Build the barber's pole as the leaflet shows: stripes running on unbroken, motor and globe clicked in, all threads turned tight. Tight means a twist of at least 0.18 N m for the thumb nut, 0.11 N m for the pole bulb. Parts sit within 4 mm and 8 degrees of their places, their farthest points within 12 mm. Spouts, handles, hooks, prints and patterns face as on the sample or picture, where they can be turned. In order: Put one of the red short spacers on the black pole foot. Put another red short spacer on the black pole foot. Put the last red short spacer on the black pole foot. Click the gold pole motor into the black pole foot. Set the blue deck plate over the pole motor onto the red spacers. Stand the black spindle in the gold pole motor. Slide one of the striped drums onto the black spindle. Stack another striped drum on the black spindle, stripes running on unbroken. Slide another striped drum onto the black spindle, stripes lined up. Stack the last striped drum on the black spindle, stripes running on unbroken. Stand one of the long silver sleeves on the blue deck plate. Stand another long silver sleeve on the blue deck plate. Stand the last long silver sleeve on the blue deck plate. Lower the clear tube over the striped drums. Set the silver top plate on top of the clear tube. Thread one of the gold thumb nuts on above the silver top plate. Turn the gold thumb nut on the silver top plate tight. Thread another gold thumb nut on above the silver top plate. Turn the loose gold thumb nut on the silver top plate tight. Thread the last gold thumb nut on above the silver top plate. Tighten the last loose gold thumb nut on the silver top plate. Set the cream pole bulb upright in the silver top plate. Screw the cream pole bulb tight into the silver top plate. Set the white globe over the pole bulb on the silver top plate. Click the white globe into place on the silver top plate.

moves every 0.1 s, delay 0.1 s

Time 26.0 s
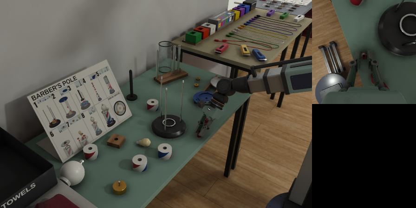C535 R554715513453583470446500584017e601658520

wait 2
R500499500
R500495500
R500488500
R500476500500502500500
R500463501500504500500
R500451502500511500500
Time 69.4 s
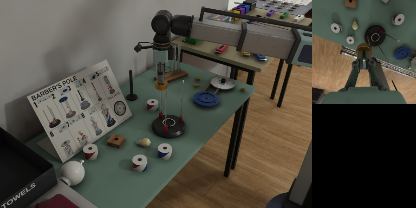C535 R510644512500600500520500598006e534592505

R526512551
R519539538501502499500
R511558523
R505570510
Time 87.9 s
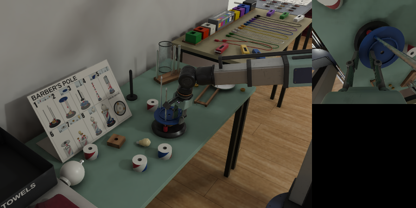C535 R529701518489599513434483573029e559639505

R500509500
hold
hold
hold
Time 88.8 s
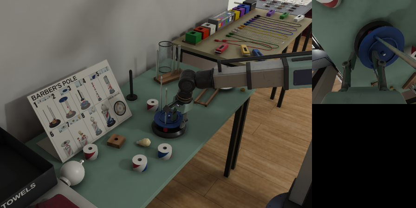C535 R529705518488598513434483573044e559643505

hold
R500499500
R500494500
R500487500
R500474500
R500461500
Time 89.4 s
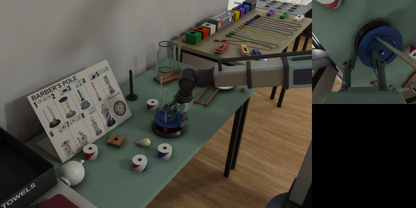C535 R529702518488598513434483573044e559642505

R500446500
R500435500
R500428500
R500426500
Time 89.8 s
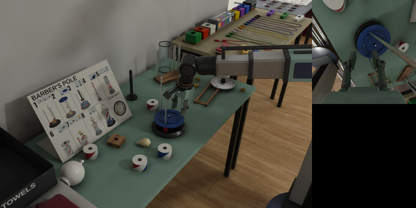C535 R529685518488598513433483573044e560629504

R500425500
R498425501
R493427508
R487432516500501500500
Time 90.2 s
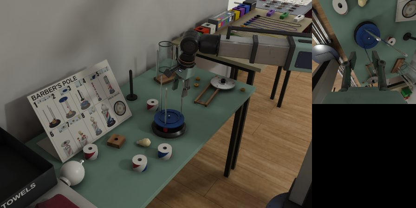C535 R529661518488598513434483573044e560608504

R476447531499506499500
R466465542498513499500
R459486552498519498500
R456502555497523498500
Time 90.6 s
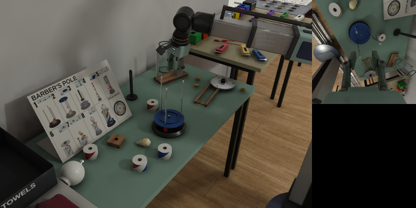C535 R521644528490599513439484578044e553592512

R457511556497525498500
R457515555496526498500
R457517555496526498500
R457517555496525499500
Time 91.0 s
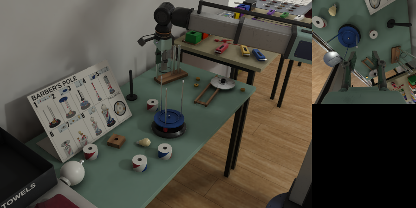C535 R508647546496599510463489592044e536593529

R457517555496525499500
R457517555496525499500
R457517555496526500500
R456517554496526500500
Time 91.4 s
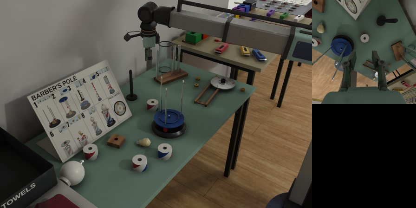C535 R494653564500600506490494599044e519597548

R457518554496526500500
R457519553497525501500
R460521550497521501500
R465523544498515501500
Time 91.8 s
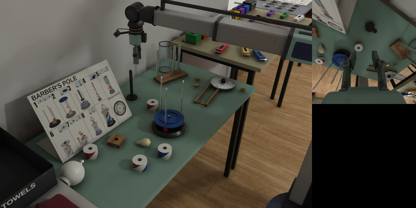C535 R480659582501600502519498598044e504602567

R475522532
R485519520500504500500
R493512509
hold
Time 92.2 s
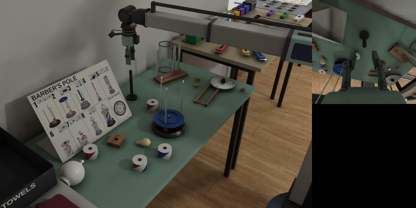C535 R473665592501600500529500596044e494608580

hold
hold
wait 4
R500505500
R500512500
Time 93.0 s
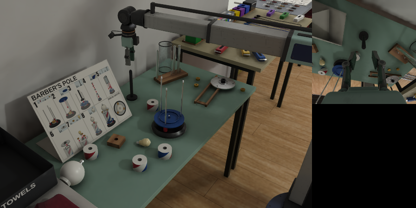C535 R472666593500600501529499596044e494610580

R500525500
R500535500
R500538500
R500534500
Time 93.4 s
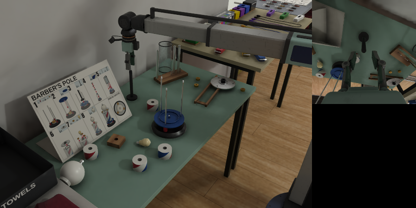C535 R472674593501600501529499596044e494615580

R500527500
R500520500
R500511500
hold
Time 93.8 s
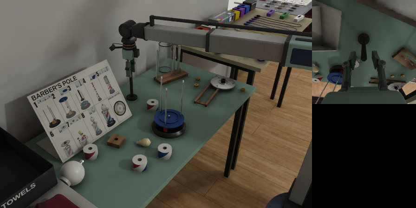C535 R472683593500600501529499596044e494624580

R500502500
hold
hold
hold
R500500500500500500464
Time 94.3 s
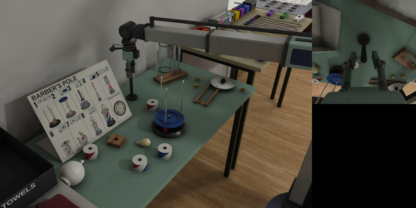C535 R472684593500600501529499596044e494625580

hold
hold
hold
hold
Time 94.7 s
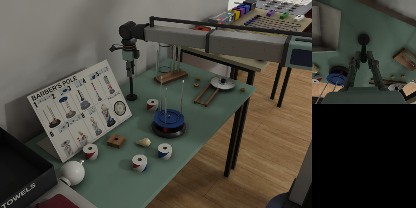C535 R472684593500600501529499596015e494625580

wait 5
R501499499
R502494499
R505488497
R515479491
R527473484
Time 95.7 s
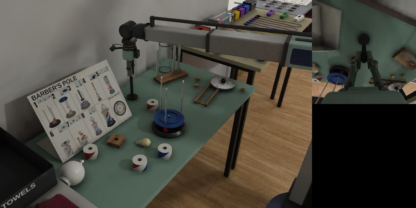C535 R473683592500600501529499596015e494624580

R541471475
R551472469
R558477465
R560480463
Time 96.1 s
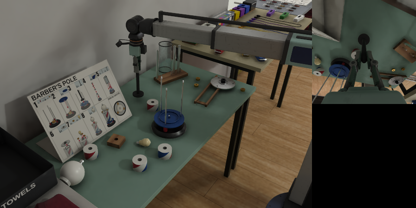C535 R483674586500600501530499596015e505616573

R562481463
R562482462
R561483461
R558485458
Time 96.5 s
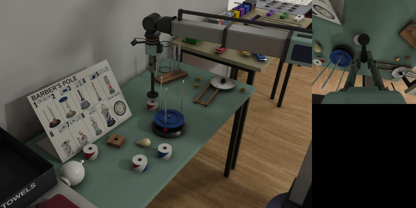C535 R503668573500600501529499596015e525611561

R551487452
R542489444
R527494436
R513498432
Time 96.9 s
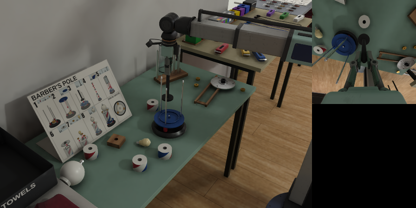C535 R520663558500600501530499596015e542607546

R500502434
R492504441
R490505455
R491504469
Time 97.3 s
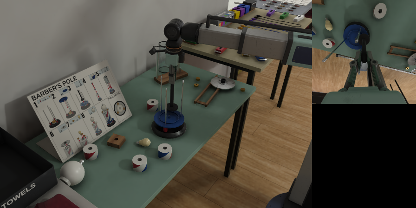C535 R522663537500600501530499596015e545607527

R494502483
hold
hold
hold
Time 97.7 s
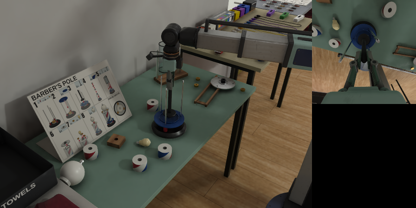C535 R519664529500600501530499596015e543608520

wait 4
R501501500
R501503500
R500504500
R500504500
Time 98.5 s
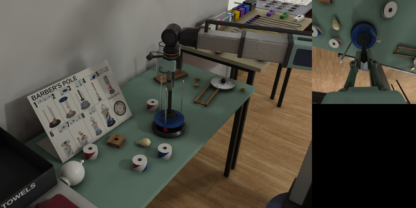C535 R520665528500600501529499596015e543608520

R500504500
R500504500
R500504500
R500505500
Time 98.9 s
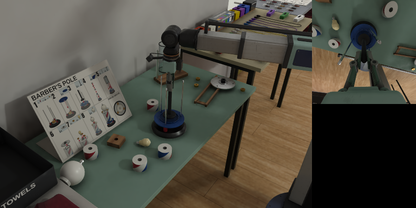C535 R519666528500600501529499596015e543609520

R500506500
R500506500
R500505500
hold
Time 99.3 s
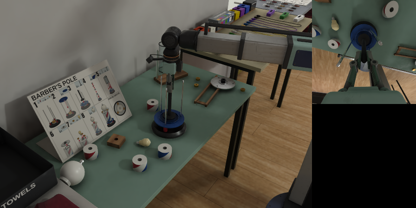C535 R519667528500600501529499596015e543611520

hold
hold
R500504500
R500507500
R500509500
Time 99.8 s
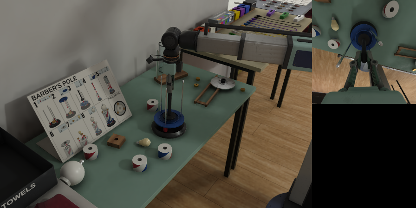C535 R519668528500600501529499596015e543611520

R500509500
R500507500
hold
hold
R500505500500500500521
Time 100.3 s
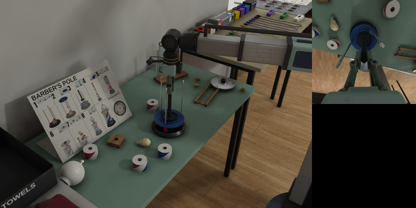C535 R519670528500600501529499596015e543613520

hold
hold
hold
hold
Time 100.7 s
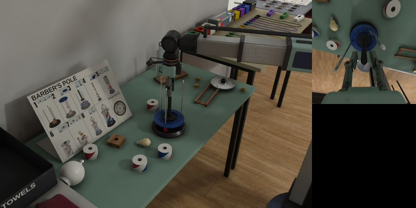C535 R519671529500600501529499596036e543614520

hold
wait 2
R500497500
R500493500
R500483500
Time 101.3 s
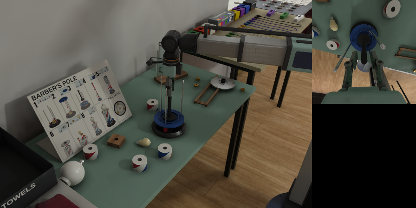C535 R519671528500600501529499596036e543613520

R500472500
R498459499
R495447496501502501500
R485448488502504504500
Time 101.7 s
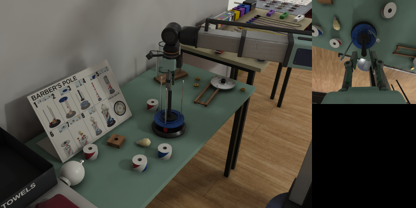C535 R519661528500600501530499596036e543607520

R471461477503508508500
R459485468504511512500
R453508463505514514500
R452525462506515515500
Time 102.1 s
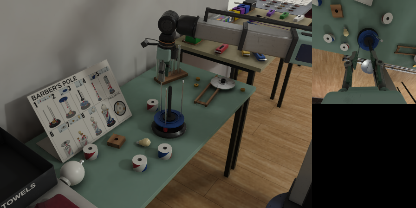C535 R510650521492600505538499592036e540595514

R452533462507515515500
R452537464508515515500
R453538464508514515500
R453538464509514515500
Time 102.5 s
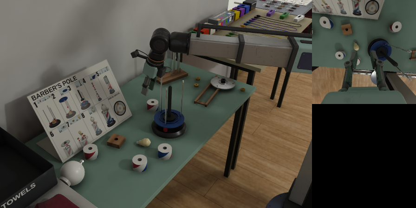C535 R494660510478596516553499584036e532604499

R454538463509514514500
R454537463510515513500
R454537463510515513500
R454538464511515513500
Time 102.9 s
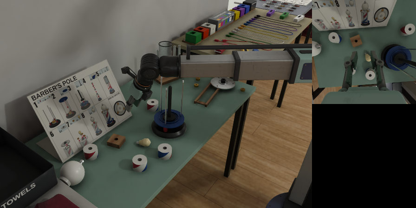C535 R479672498467589531567499574036e524618482

R453538464511514512500
R453538464512514512500
R454538464512514511500
R454537464513515510500
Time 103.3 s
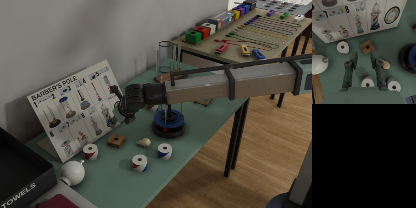C535 R463685487463580548578499562036e511634464

R454538465513514509500
R456538469511512508500
R459537475508509506500
R468531485
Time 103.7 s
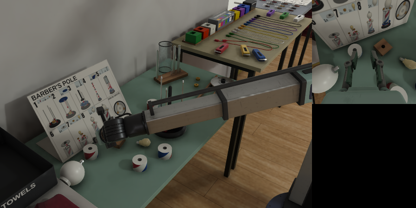C535 R448697477464568564587500550036e495651445

R477524493
R487515499501501500500
R494508501
R497503501
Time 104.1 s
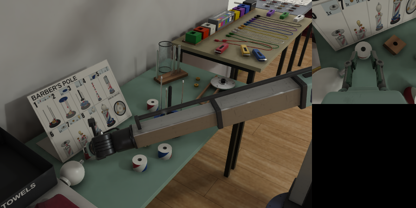C535 R441705474465566567588500547036e485661440

hold
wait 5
R500500500500500500540
R500500500500500500540
R500500500500500500540
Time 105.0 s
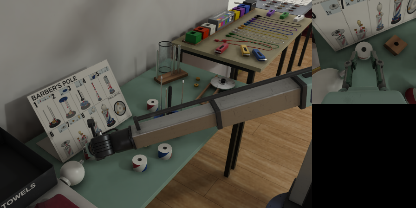C535 R440705474465566567589499547036e484662440

R500500500500500500540
R500500500500500500525
hold
R499502502
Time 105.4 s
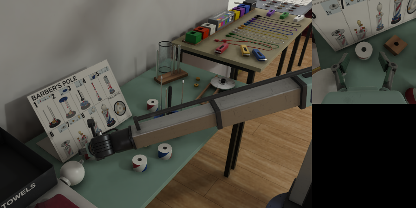C535 R440705474465566567589499547079e484662440

R497505506
R493513513
R488521521
R486526525
